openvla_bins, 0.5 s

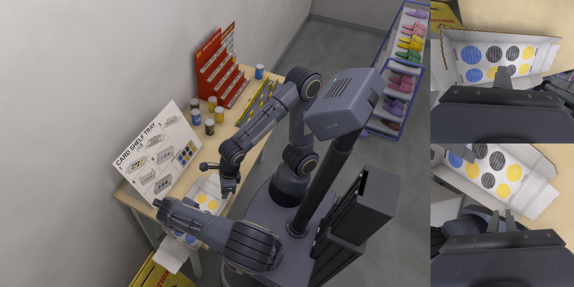R 33 187 1052, -9 72 69, -9 -70 71, 14. L -84 271 1033, 22 32 92, 49 -86 18, 0. Base. Camera 1851, -2 -62 -79

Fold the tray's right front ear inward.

166 123 134 119 79 92 1 132 140 151 123 126 130 0 128 128 128
